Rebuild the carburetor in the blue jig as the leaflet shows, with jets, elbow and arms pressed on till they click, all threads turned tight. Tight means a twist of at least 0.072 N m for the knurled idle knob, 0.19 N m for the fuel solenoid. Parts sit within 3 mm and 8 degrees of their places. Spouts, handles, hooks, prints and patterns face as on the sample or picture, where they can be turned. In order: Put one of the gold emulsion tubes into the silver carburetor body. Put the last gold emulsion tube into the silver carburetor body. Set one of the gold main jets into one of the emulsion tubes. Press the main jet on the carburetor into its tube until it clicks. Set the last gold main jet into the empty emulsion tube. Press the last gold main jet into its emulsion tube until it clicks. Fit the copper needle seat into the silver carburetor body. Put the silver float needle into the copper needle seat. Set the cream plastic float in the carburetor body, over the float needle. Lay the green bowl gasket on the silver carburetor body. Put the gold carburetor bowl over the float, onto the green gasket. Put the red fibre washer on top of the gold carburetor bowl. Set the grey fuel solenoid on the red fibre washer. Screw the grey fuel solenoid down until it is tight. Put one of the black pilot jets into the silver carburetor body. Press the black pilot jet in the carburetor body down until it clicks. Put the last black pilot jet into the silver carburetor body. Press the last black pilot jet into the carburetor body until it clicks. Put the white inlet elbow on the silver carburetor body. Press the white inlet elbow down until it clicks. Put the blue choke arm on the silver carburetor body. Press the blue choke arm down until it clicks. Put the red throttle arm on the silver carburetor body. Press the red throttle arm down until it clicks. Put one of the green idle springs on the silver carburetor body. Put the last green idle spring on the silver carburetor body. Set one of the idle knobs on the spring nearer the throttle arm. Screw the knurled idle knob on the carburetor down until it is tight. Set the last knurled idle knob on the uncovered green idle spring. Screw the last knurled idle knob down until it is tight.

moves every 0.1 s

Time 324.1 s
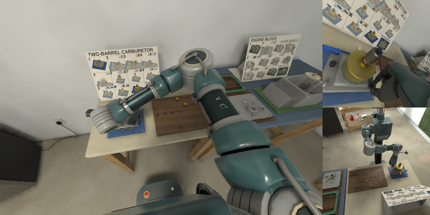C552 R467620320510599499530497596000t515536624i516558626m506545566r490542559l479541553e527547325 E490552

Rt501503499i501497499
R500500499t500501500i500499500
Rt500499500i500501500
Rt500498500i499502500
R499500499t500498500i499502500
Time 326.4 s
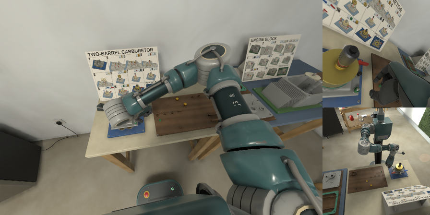C552 R480617325512599498530498595009t514529625i515564626m506543574r490540566l479539559e538544325 E490552

R543513514498501498500e536486497
R539514513498501497500e534496497
R533514512499501497500e527503497
R524513508499501498500
R514511504499501498500
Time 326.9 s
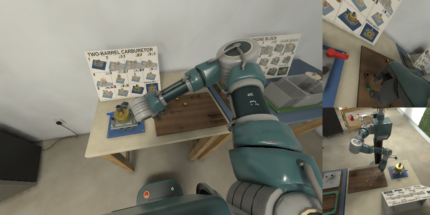C552 R497624330515599495532500595009t514529625i515564626m506543574r490540566l479539559e554541324 E490552

R506508502
R502505500500501499500
R500502499
hold
hold
hold
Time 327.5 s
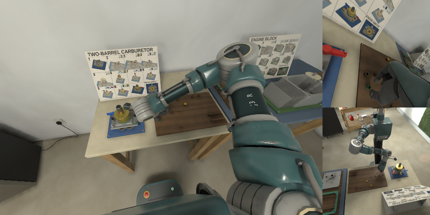C552 R499626331517598494533500594009t514529625i515564626m506543574r490540566l479539559e555542324 E490552

R500506499
R500512498
R500513498
R500511499
R500507499
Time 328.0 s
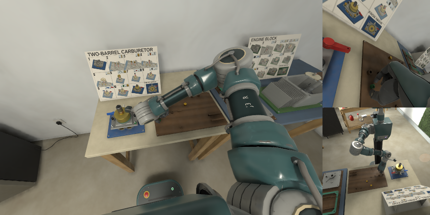C552 R499632331517598494533500594009t514529625i515564626m506543574r490540566l479539559e555546324 E490552

R499503499
R499501499
hold
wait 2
Rt501506500i501494500
hold
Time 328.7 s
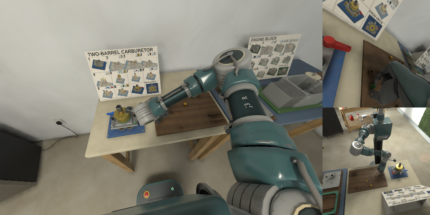C552 R499633331516598494533500594008t515530625i516563626m506543574r490540566l479539559e554547325 E490552

Rt500506500i500493500
Rt500506500i500494500
Rt500501499i500497499
Rt501506498i501494498m500500499r500500498l500500499
Ri501493497m500500497r500500497l500500497
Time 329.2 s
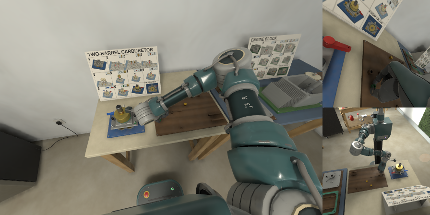C552 R499632331516598494533500594001t515534625i516558626m506543574r490540566l479539559e554546325 E490552

Rt501508498
Rm500500497r500500497l501500497
Rm500500497r500500497
Rm500500497l500501498
R499496499m500500497r499501498
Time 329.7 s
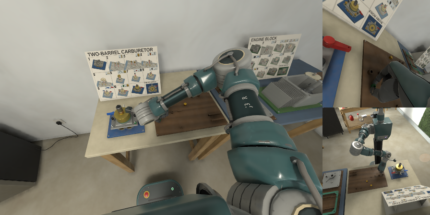C552 R499633331516598494533500594000t515535625i516557626m506544569r491540561l479539555e554547325 E490552

R499490499
R499481498500498500500e505485498
R497472497500495500500t500507498i501493498m500501498r500501498l500501499e507479497
R491464496500491500500e503476495
R482459494500488500500e498474495
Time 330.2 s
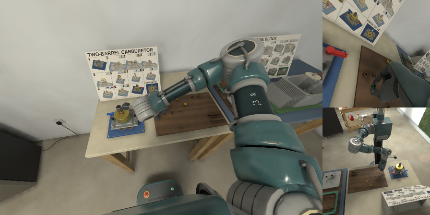C552 R497621330516599496526500597001t515535625i516557626m506545566r490542559l478541553e556538323 E490552

R473460491501487499500
R464465488501486500500
R458472487500486500500
R456475487500487500500e471486499
R456477486501487500500e468485497
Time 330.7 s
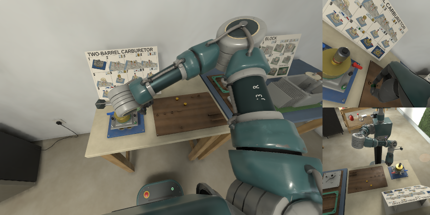C552 R479603325517599501501499600001t515535625i516557626m506545566r490542559l478541553e545528322 E490552

R455477485501486500500
R455477485500486500500
R455477486500486500500
R455478486500486501500e472490493
R455479486500486501500
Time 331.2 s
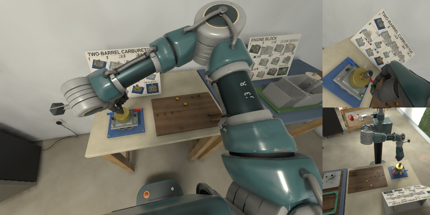C552 R455591318516598506476499597001t515535625i516557626m506545566r490542559l478541553e529522319 E490552

R457490487501486501500
R461509488501487500500e473517500
R472528491500487500500e482541509
R486543496500486501500e499560516
R497546499501486501500e508557514
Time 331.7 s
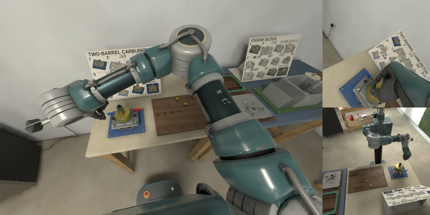C552 R438596314515598509454498589001t515535625i516557626m506545566r490542559l478541553e519536321 E490552

R502541499501487501500
R501530498501488501500
R501520499501490501500
R500512499500493500500
R500506500
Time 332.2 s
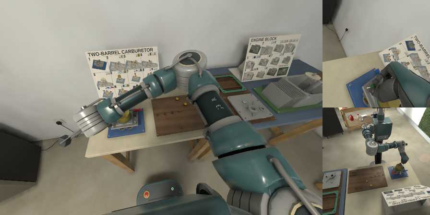C552 R438614314511599513435497576001t515535625i516557626m506545566r490542559l478541553e522548324 E490552

R500502501500499500500
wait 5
R500500499
hold
hold
R500500499
R501502500499500501500
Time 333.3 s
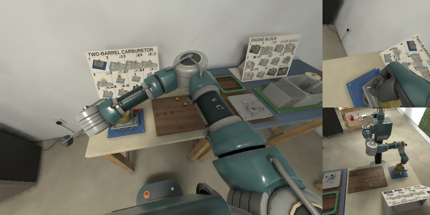C552 R438615314511599513435497576001t515535625i516557626m506545566r490542559l478541553e523548324 E490552

R501503501
R501503501
R500502501
R499502500
hold
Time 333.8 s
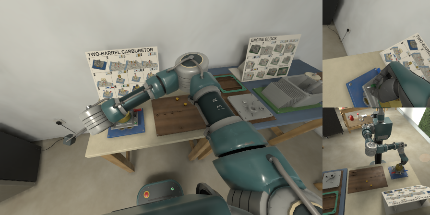C552 R439616315510599512435497576001t515535625i516557626m506545566r490542559l478541553e524549324 E490552

R500502499
R500502499
R500502499
R500503498
R500504498
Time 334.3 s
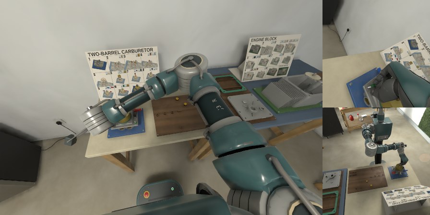C552 R439617315510599512435497576001t515535625i516557626m506545566r490542559l478541553e524550324 E490552

R499504499t502507498
R499504499
R499504499
R500504499
R500503499
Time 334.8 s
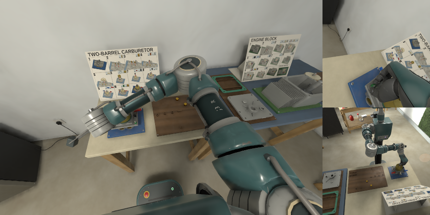C552 R439620315510599512435497576001t516535625i516557626m506545566r490542559l478541553e524552324 E490552

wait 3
R500500499t500503499i500497499
Rt500499500i500499500
R500501499i500501500
Rt500499500i500502500
Rt500498500i500503500
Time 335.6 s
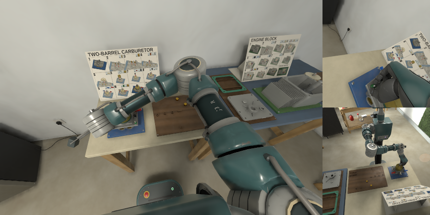C552 R439620315510599512435497576003t515534625i516558626m506545566r490542559l478541553e524552324 E490552

Rt500497500i499503500
Rt500492500i499508500m500500502r500500502l500500502
Rt500494500m500501503r500499505
Rm500499506l501498503
Rm500498504r500499504l501498503
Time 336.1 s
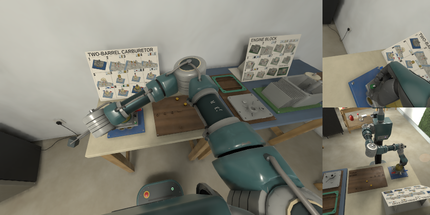C552 R439620315510599512435497576014t515527625i515566626m507545568r490541562l478541555e524552324 E490552

Rm500499504r500500502l501499503
Rr500500502l500500502
Rm500500502l500500502
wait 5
R499496499
R499492499
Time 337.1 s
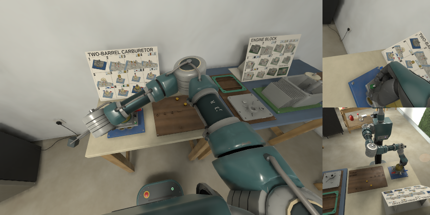C552 R439620315510599512435497576014t515526625i515567626m507543574r490541566l479539559e524552324 E490552

R500484499e502489500
R500474499e503482500
R500463498499500500500e506477500
R500453498499500501500e508473499
R502447500499500501500
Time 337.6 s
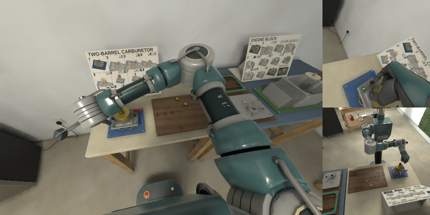C552 R439604315509599511435497576014t515526625i515567626m507543574r490541566l479539559e526542324 E490552

R506446503499500501500
R517458510498500501500
R532476519
R541494526499500501500e553502502
R544507528499500501500e555509500
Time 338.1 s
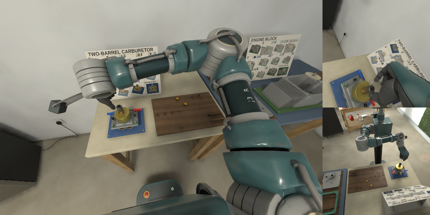C552 R451586323507599509435498576014t515526625i515567626m507543574r490541566l479539559e543535324 E490552

R544514528499500501500e555514497
R544516527499500501500e554516493
R544516527e551515489
R543515527499500500500e549513486
R543515527499500500500
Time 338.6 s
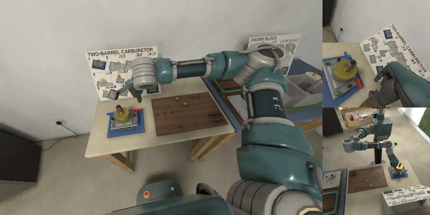C552 R474594338505600507434498576014t515526625i515567626m507543574r490541566l479539559e571542320 E490552

R543515528499500501500
R544516528499500501500
R544516528499500501500
R544515527499500501500e532507478
R543515527499500501500
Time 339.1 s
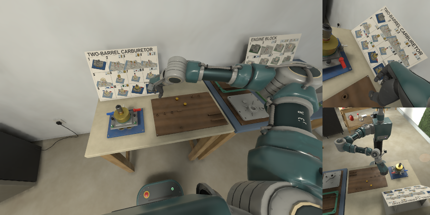C552 R497603353503600504434499575014t515526625i515567626m507543574r490541566l479539559e591548309 E490552

R543514527
R544515527499500500500
R543518527499500501500
R540523525499500501500e512508488
R533527520499500501500e507506493
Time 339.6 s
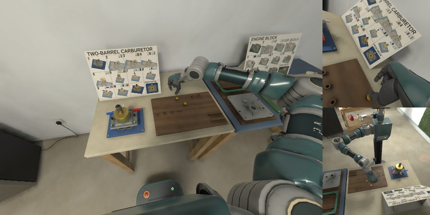C552 R520613368501600502434499575014t515526625i515567626m507543574r490541566l479539559e601553300 E490552

R522531514e502510497
R512529507499500500500e499512501
R504522502
R500512500
R498505499
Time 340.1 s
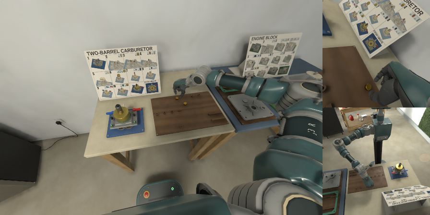C552 R527625372500600500434500575014t515526625i515567626m507543574r490541566l479539559e601556300 E490552

hold
hold
hold
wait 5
R498505498
R497511497
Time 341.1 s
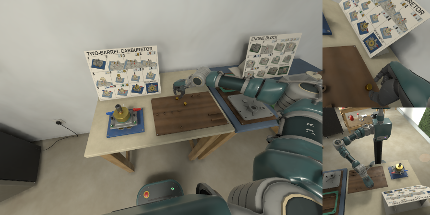C552 R527626372500600500434500575014t515526625i515567626m507543574r490541566l479539559e601557300 E490552

R497513497
R498511498
R499507498
R500503499
R500501499
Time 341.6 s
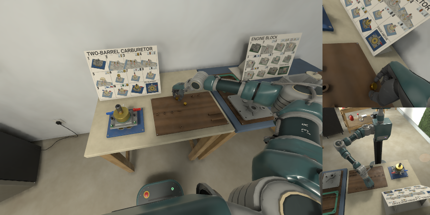C552 R526631372500600500434500575014t515526625i515567626m507543574r490541566l479539559e600559301 E490552

R499500499
hold
hold
Rt500504500i500495500
Rt500506500i501493500
Rt500506500i501492500
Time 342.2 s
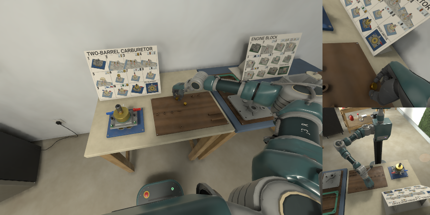C552 R526632372500600500434500575009t515529625i515564626m507543574r490541566l479539559e600559301 E490552

Rt500506500i501492500
Rt500502499i500496499
Rt500507498i501493497m500500499r500500499l500500499
Rt501510497i502491496m500500497r500500497l501500497
hold
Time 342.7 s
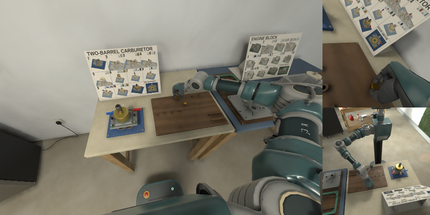C552 R526632372500600500434500575005t515531625i516560626m507543573r490541565l479539558e600559301 E490552

Rt501511497i501491497m500500497r500500497l501501497
Rm500500497r500500497l501500498
Rt500507498i500493498m500500497l500500498
Rt500505499i500495499m500500497r500500497l500500498
Ri501495499r500501498l500501499
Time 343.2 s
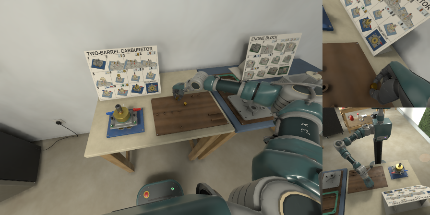C552 R526632372500600500434500575005t515531625i515560626m507544568r490540560l479540554e600559301 E490552

Rr500501499
Rt501506498r500501501
hold
hold
hold
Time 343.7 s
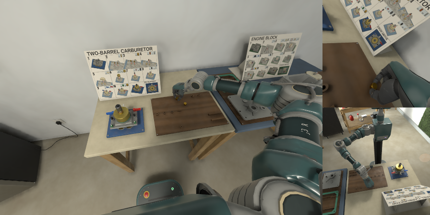C552 R526632372500600500434500575005t516531624i516560626m507544567r490542560l479540554e600559301 E490552

hold
hold
R498494497
R495488494500501501500
R487483488500504501500
R478482481500506500500
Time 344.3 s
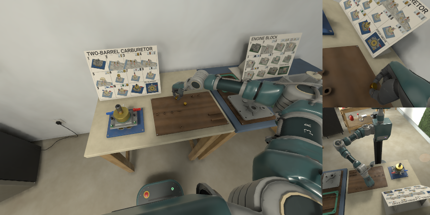C552 R524628370500600500436500577005t516531624i516560626m507544567r490542560l479540554e601558300 E490552

R469483474500509500500
R463485469500512500500
R460486467500513500500t500506499i501493498m500500501e485499514
R460487466500513500500t500507499i501492498m500501500r499500499e480497518
R460487466500513500500t500508498m500501499
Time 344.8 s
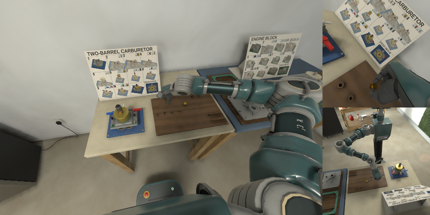C552 R506620354500600500453500588005t516531625i516560626m507544568r490542560l479540554e595556306 E490552

R461487466500513500500t500509497i501491497m500501498r500501498l500500499
R461486466500513500500t500510497i501490497m500500497r500501498l500501498
R460487465500513500500r500501497
R460487466500513500500m500500498l500501498e451499524
R461488466500513500500e445498522
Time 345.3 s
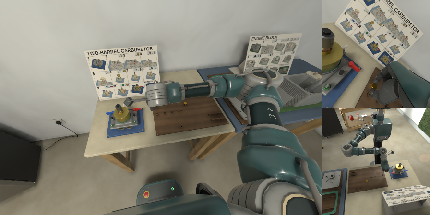C552 R485613336500600501476499597005t516532624i516560626m507545564r490543557l478542552e574558319 E490552

R460488466500513500500e441499519
R462491466500513500500e440500515
R467497471500513500500e445497510
R474505476500512500500e452493505
R484508486500510500500e468492502
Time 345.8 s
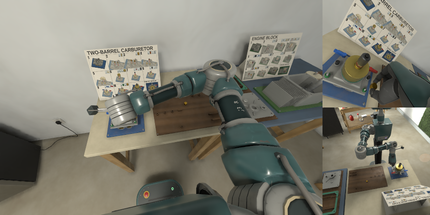C552 R468609321500600502500498600005t516532624i516560626m507545564r490543556l478542551e544555326 E490552

R494510494500508500500e482494500
R499508499e492496501
R500504500e498494500
R500501499500500500500
hold
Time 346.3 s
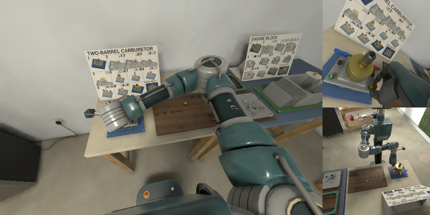C552 R467613320501600502507498600005t516532624i516560626m507545564r490543556l478542551e539552326 E490552

hold
hold
R499501500500500498500
R499502500500500497500
R500503500501500497500
R501503500
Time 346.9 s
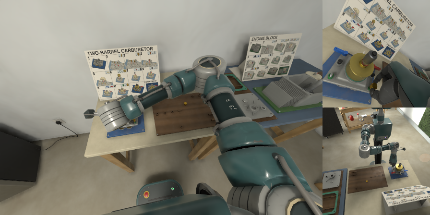C552 R467614320504600502507498600005t516532624i516560626m507545564r490543556l478542551e538552326 E490552

R500502500
R500502500
hold
R500501499
R499501499
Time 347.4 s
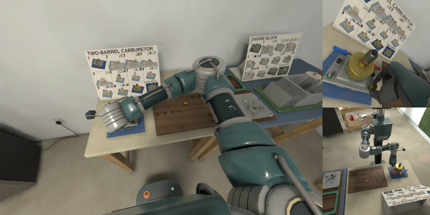C552 R467615320504600502507497600005t516532624i516560626m507545564r490543556l478542551e538553326 E490552

R499502499
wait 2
Rt501508498i502492498m500500501r500500501
Rt500499500i500501500m500500502l500500501
Rt500495500i500505500m500500503r500499502l500499502
Rt497496500i503504500r500499502
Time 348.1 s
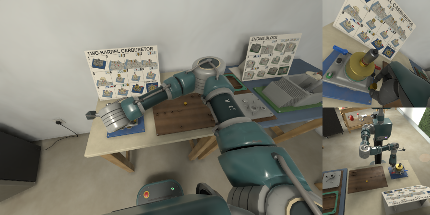C552 R467615321504600502507497600008t515530624i516561626m507545566r490542558l478541552e538553326 E490552

Rt492499500i508501500m500500502r500499503l501499502
Rt488504500i511497500m500500502
Rt489506500i510494500l501500502
Rt495507500i504493500m500500502r500500501
Rt502509499i498492498r500500501l500500501
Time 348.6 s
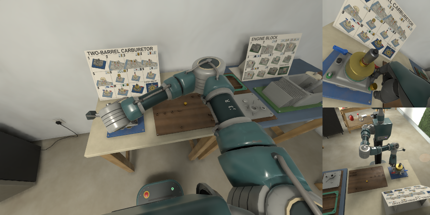C552 R467615321504600502507497600005t503532624i528559626m507545568r490541561l479541555e538553326 E490552

Rt507510499i494490497
Rt509507500r500500501
Rm500500501l500500501
Rt508506499i497494498
Rt508506498i496494498
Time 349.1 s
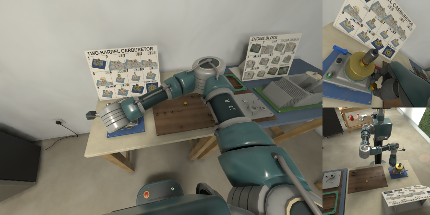C552 R467615320504600502507497600000t506535625i525555626m507545570r490541562l478540556e538553326 E490552

Rt509506497i495494497
Rt509507497
Rt509509497i496493497
Rt509510497i497492497
R499499498
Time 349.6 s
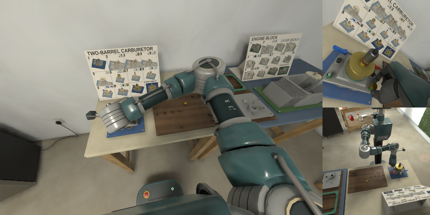C552 R467616320504600502507497600004t513532625i518558626m507545570r490541562l478540556e538553326 E490552

Rt504500500i498501500r500500501
Rt502498500i499503500
Rt502495500i499505500
Rt499496500i500503500
Rt493498500i505502500
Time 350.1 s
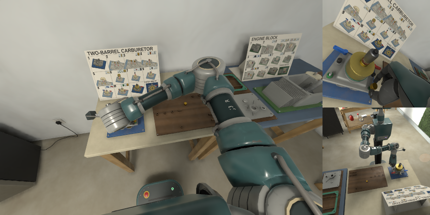C552 R467615320504600502507497600011t517528625i515563626m507545570r490541563l478540556e538553326 E490552

Rt488502500i510498500
Rt487506500i512495500
Rt492507500i508493500
Rt499508499i501492499
Rt506510499i496490498
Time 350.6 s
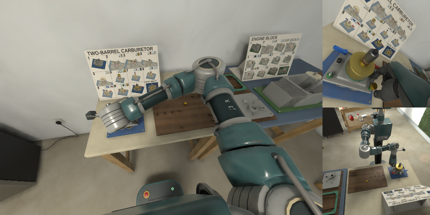C552 R467615320504600502507497600001t503534625i528557626m507545570r490541563l478540556e538553326 E490552

Rt508510498i494490497
Rt508506499i496494498
Rt508505499
Rt509505499i497494497
Rt509506498i496494497
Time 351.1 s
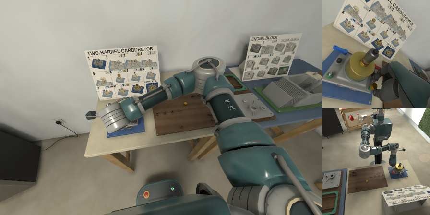C552 R467615320504600502507497600000t506535625i524555626m507545570r490541563l478540556e538553326 E490552

Rt509507498i495494497
Rt509508497i495493497
Rt509509497i496492497
Rt508509497i497491497
Rt507510497
